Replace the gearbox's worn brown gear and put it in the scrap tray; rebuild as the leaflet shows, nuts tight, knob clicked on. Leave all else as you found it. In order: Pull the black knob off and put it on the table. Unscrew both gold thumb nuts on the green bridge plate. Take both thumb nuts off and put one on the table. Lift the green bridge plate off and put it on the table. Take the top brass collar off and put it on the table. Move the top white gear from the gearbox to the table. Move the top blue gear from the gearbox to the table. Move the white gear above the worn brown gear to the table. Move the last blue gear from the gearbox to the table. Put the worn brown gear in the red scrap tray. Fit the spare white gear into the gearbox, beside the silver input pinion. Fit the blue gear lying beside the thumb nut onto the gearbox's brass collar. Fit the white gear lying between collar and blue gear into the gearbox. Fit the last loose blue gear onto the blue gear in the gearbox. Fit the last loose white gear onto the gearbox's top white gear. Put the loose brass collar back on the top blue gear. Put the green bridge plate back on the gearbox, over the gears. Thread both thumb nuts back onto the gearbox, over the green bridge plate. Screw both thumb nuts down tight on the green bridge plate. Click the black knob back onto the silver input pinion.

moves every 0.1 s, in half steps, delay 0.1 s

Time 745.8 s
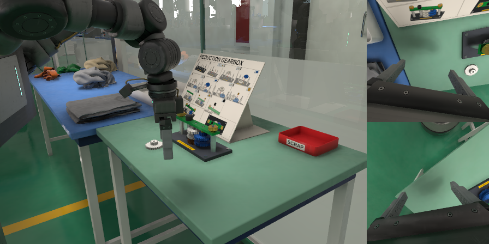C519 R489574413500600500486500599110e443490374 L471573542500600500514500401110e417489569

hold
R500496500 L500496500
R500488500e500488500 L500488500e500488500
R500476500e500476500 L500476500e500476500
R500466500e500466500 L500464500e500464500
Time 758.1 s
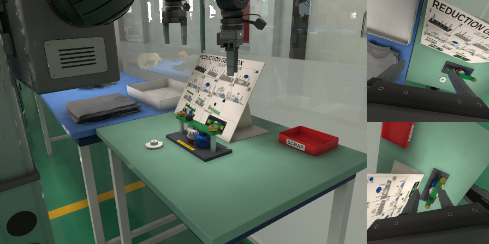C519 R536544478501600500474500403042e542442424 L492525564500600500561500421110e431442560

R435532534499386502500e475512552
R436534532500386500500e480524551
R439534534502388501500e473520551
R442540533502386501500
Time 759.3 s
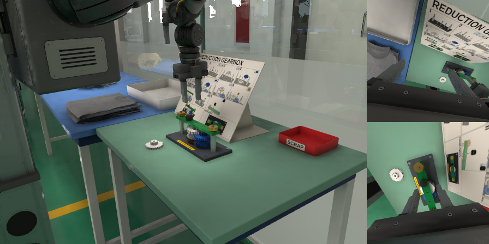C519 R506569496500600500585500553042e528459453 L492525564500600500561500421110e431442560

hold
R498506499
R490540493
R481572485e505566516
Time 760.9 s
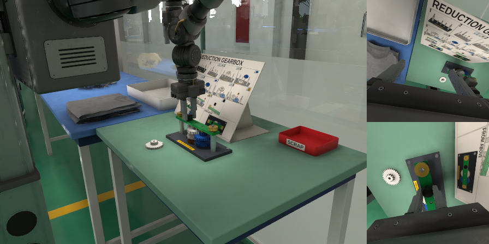C519 R503584494500600500584500554025e530474456 L492525564500600500561500421110e431442560

hold
hold
R500488500
R500476500
R500464500
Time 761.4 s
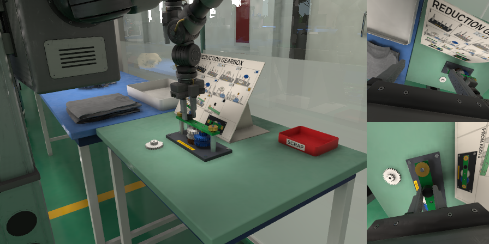C519 R503583494500600500584500554025e530474456 L492525564500600500561500421110e431442560

R500464491
R499468459
R499474425
R500486401
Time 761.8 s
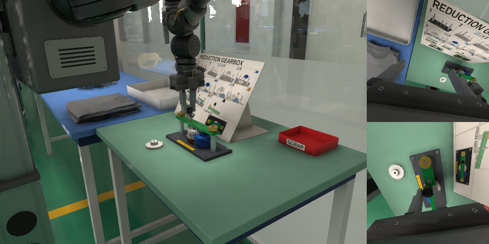C519 R503576489500600500584500554025e532468453 L492525564500600500561500421110e431442560

R499500389
R498514388e537502456
R498522393e530512464
R497528394e541536456
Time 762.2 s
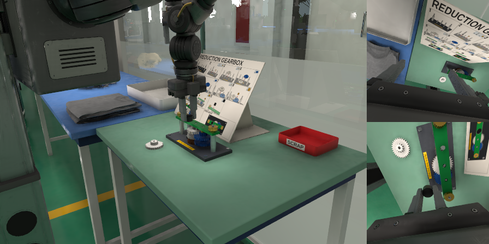C519 R503576466500600501584499554025e541465442 L492525563500600500561500421110e431442560

R497534397e547560450
R498538395e544578446
R499542398e540584444
R500558414e534602439
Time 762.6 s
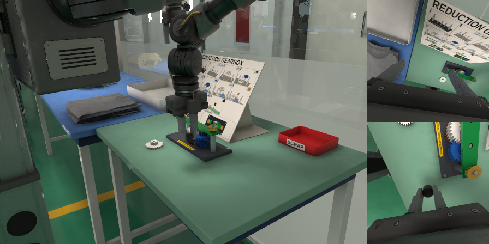C519 R502584444500600500584500554025e550477432 L492525564500600500561500421110e431442560

R500574432e526614437
R498582461e513612446
R501574485e502596454
R500552496e497568467
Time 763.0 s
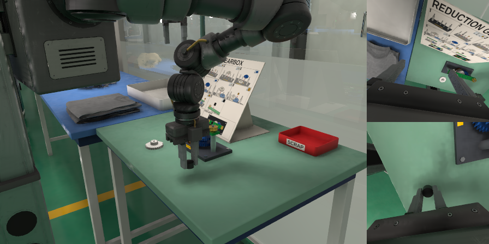C519 R502599432500600500584500554025e555499419 L492525563500600500561500421110e431442560

R500528500
R499510502
hold
hold
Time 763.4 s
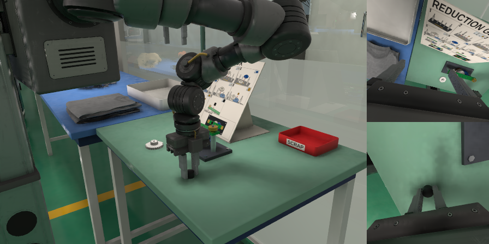C519 R502604431500600500584500554025e555508414 L492525563500600500561500421110e431442560

hold
R500500500
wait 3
R500500500500500500517
hold
hold
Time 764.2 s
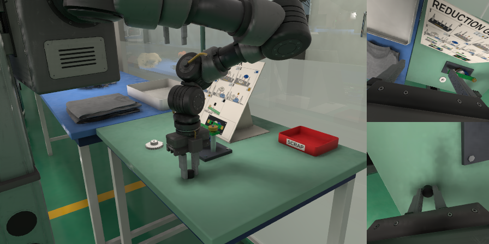C519 R502604431500600500584500554029e555508414 L492525564500600500561500421110e431442560

hold
hold
hold
R500486500 L502508488500548500460
R498470499500508500500 L502516474500598500460
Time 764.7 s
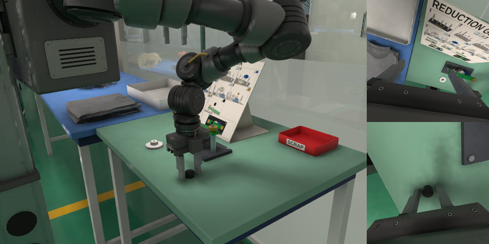C519 R502604431500600500584500554042e555508414 L492525563500600500558500419110e431442560

R499456502500546500503 L502520462500618500460e507486488
R501448503500590500500 L502524458500620500460e509494491
R504444509500612500500 L504528454500620500460e512504495
R510444516500616500500 L504530453500620500464
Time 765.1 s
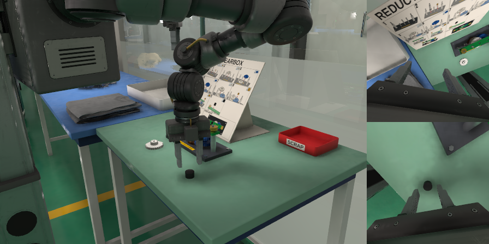C519 R502594432500600500599500514045e556501417 L492530555500600500476500403073e433440558

R514446525500616500500 L504530453500618500500
R519452533499616502500e500432509 L504530453500618500500e517508493
R523458539499616502500 L504528450500618500500e520510492
R526462545500616500500 L504528450500618500500e521502486
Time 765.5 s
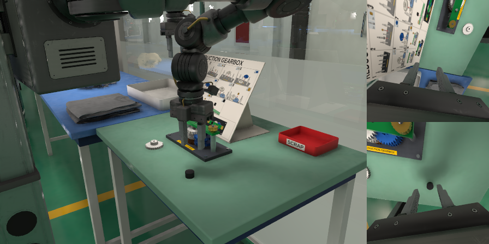C519 R506583438500600500575500434045e556487419 L493537545500600500410500456044e436442557

R525466547500616500500 L504530450500618500500e525498479
R528470546500616500500 L504530453500620500500e524512488
R530472547500614500500 L504528453500618500500
R529474552500614500500 L504528453500618500500
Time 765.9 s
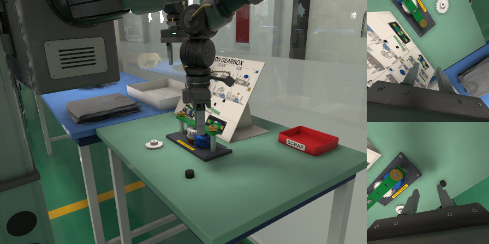C519 R512576448500600500499500400045e555476420 L494543535500600500409500542044e442443553

R529482552500614500500 L503530452500618500500
R531488552500614500500 L503530452500620500500
R529498552500616500500e494500515 L504532453500620500500e529518484
R527508548500616500500e492510519 L506532454500618500500
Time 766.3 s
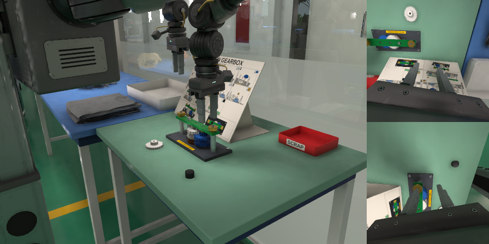C519 R518573459500600500425500434045e555473421 L495549525500600501474499597044e448444549

R520520535500616500500e498524512 L507536456499618502500
R512526520500608500500e501532507 L506536458499618502500e532526483
R505518507501568498500 L508538459498620499500
L509540462498620499500
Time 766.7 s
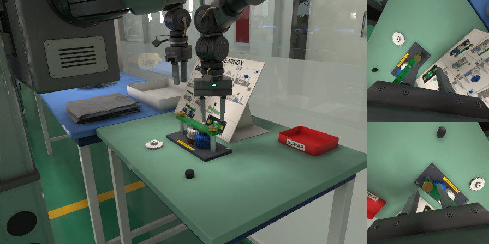C519 R522577465500600499400500508045e554477423 L497557515499600500558500582044e455449544

L508540468500620500500e529528479
R498500499 L508540472500618500500e527532483
L508534481500618500500e520534492
L507526488500610500500
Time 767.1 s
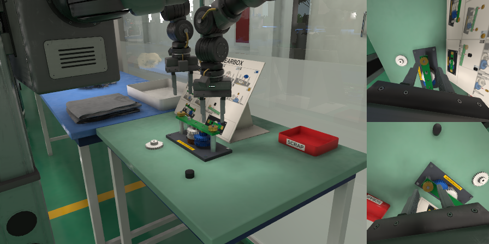C519 R522577465500600500401500512045e554478424 L498566509500600500600500508044e461455539

L503514495500570500500
L499504497500526500500
hold
hold
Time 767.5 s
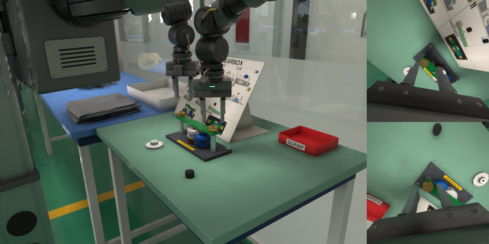C519 R522577465500600500401500512045e554478424 L499569507500600500594501466044e464458538

R500512500500522500500 L488538493500526500500
R500526500500538500500 L478574486500550500500
R502528501502528501500 L483574489500538500500
R502524501502510501500 L496550495
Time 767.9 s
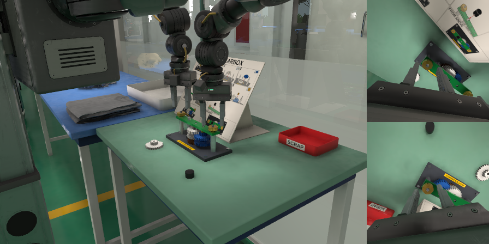C519 R522581465500600500404500528045e554481424 L496578505499600500584501446044e466463537

R500516500500502500500 L498530499
R498510499500500500460 L498514499499500497460
R497504501500500500460 L499504502501500498460
R498502499500500500460 L499502502500500500460
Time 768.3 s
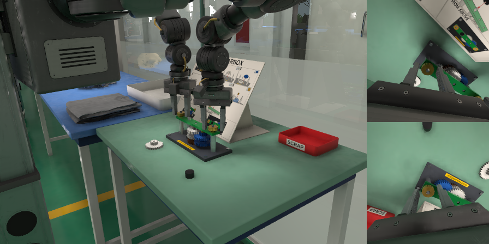C519 R522584465500600500405500530039e554484424 L496584505501600500583500444043e467469537

R500500500500500500468 L500500500500500500465
hold
hold
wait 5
R500500500500454500500 L500500500500454500500e492526520
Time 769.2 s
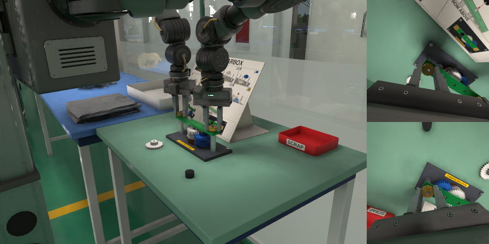C519 R522584465500600500405500530028e554485424 L496584505500600500583500444028e467469537

R500500500500406500500e496486507 L500500500500406500500
R500500500500386500500 L500500500500388500500
R500500500500386500500e495478509 L500500500498386499500
R501500498500388500500 L500500500498386499500
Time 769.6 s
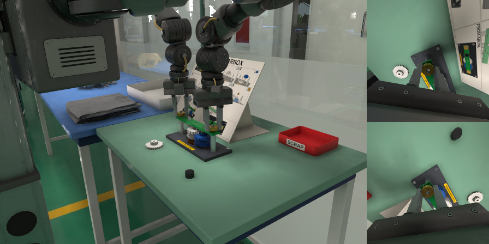C519 R522584465500600500406500466028e554482425 L496584505500600500600500505028e466474541

R501500498500386500500 L500500500498386499500
R501500498501384498500 L500500500500384500500
R501500498501386498500e492484511 L500500500500386500500
R501500498501386498500 L500500500500386500500
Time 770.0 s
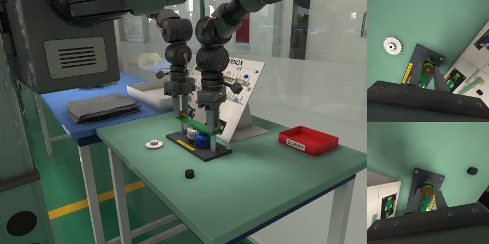C519 R522584465499600500462500407028e553479426 L496584505500600500562500578028e464480544

R501500498500386500500 L500500500500388500500
R501500498500386500500e500500500 L500500500500388500500
R501500498501388498500 L500500500500386500500e498510504
R501500498501386498500 L500500500500384500500
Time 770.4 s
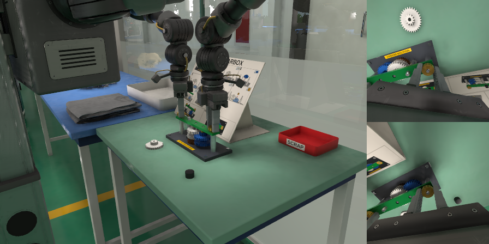C519 R522584465499600500543500410028e552477427 L496584506500600500485500599028e463486547

R501500498500384500500e501504498 L500500500500384500500
R501500498500384500500e505512491 L500500500500386500500e492520507
R501500498500386500500 L500500500500386500500
R500500500500386500500 L500500500500386500500e495510504
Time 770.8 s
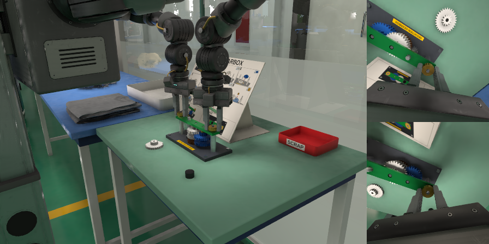C519 R522584465500600500596500472028e552477427 L496584506500600500416500554028e462489548

R500500500500386500500e501502498 L500500500500386500500e498492499
R500500500500386500500 L500500500500386500500e504490497
R500500500500386500500 L500500500501386498500
R500500500500386500500e501500498 L501500498501386498500e498500499
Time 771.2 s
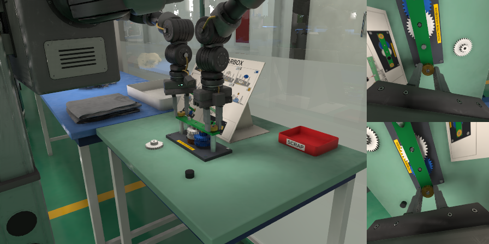C519 R522584465500600500585500553028e552476428 L496584506500600500404500473028e461489548

R500500500500384500500e505510494 L501500498500386500500e500496500
R500500500500386500500 L501500498500386500500e501494498
R500500500500386500500 L501500498500386500500e500498500
R500500500500384500500 L501500498501384498500
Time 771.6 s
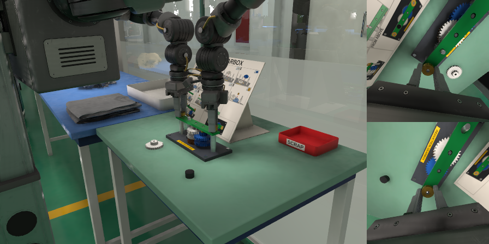C519 R522584465500600500517500598028e552476428 L496584506500600500455500411028e461489548

R500500500500392500510 L500500500501392498510e495514504
R500500500500434500500 L500500500500434500500
L500500500500474500500
R500500500500496500500
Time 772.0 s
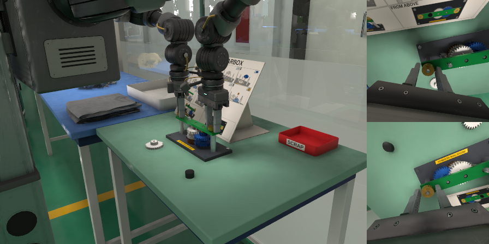C519 R522584465500600500457500590038e551474429 L496584506500600500515500401038e461491548

R500498500
hold
hold
hold
R500500500500550500500 L500500500500550500500
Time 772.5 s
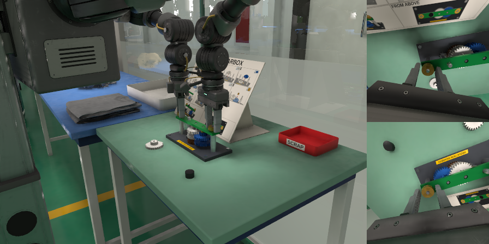C519 R522584465500600500457500590038e551474429 L496584506500600500516500401038e461491548

R500500500500598500500 L500500500500598500500
R501500498500618500500 L501500498500618500500e508474493
R500500500500618500500e507512490 L501498498500618500500
R498500499500618500500 L500498500500620500500
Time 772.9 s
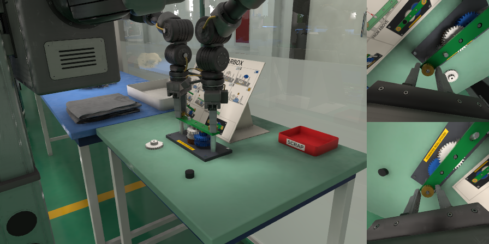C519 R522584465500600500522500597038e552477428 L496584505500600500451500413038e462488548

R500500500500620500500 L499498502500620500500
R498502499500622500500 L497502501500620500500
R500498500500618500500e504512493 L500498500500618500500
R500500500500618500500 L501500498500620500500e508470489
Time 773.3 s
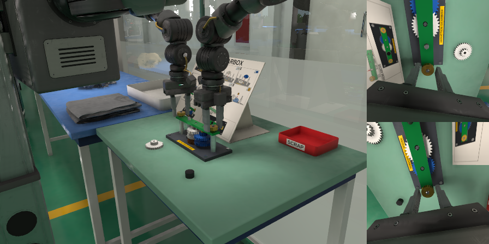C519 R522584465500600500589500545038e553480426 L496584506500600500402500482038e463483546

R500500500500620500500 L501500498500620500500
R500500500500620500500 L500498500500618500500
R500502500500618500500 L498500499500618500500
R499500502500618500500 L500500500501618498500e507470483
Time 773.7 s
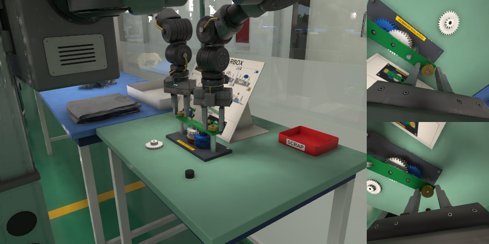C519 R522584465499600500591501459038e554483424 L496584505500600500424500565038e465478543

R498500499500618500500e501512498 L500500500500618500500e505478487
R499500497498620499500 L499498502500618500500e501488494
R500498500500620500500 L500498500500620500500
R499500502500618500500 L499500502500620500500e500498500
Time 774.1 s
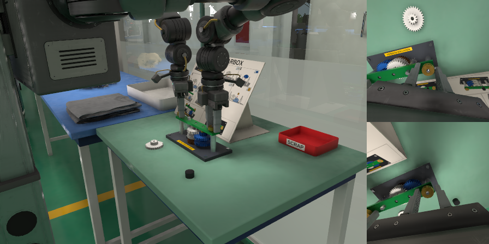C519 R522584465500600500528500404038e555486423 L496584506500600500500500600038e466473541

R500500500500620500500 L500500500500620500500
R500500500500618500500e497502501 L500500500500618500500e498504504
R500500500500620500500e498490508 L500500500500620500500
R499498502500618500500 L500500500500618500500e498504504
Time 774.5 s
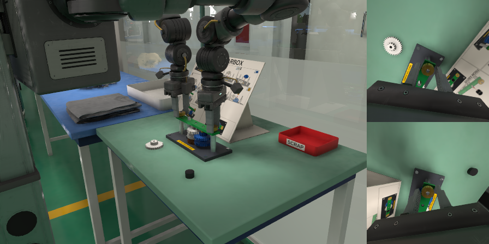C519 R522584465500600500444500417038e555489422 L496584505500600500578500563038e466472540

R498500499500618500500 L498500499500618500500e499502502
R500500500500620500500e503502499 L500500500500620500500e499508506
R500500500499612502462e499490506 L500500500500612500462
R500498500500570500500 L500500500500570500500
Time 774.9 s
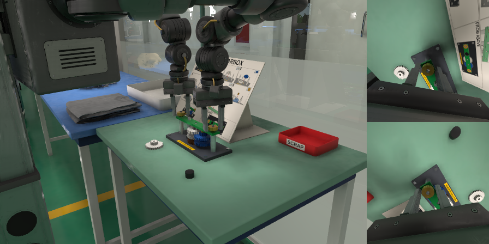C519 R522584465500600500401500490038e555489422 L496584505500600500598500481038e466473540

R499500497500526500500
R500498500 L500498500500504500500
hold
hold
hold
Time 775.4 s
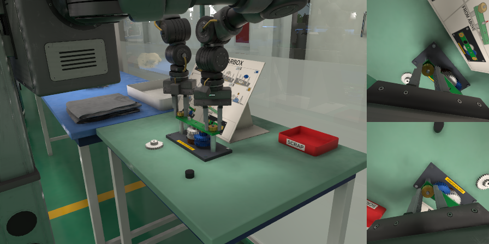C519 R522584465500600500401500511028e555488422 L496584506500600500592500461028e466472540

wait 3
L500496500
hold
hold
R500500500500452500500 L500496500500452500500
R500500500500402500500 L500496500500402500500
R500500500500382500500e496482507 L500496500500382500500
R500500500500380500500 L501496498500382500500
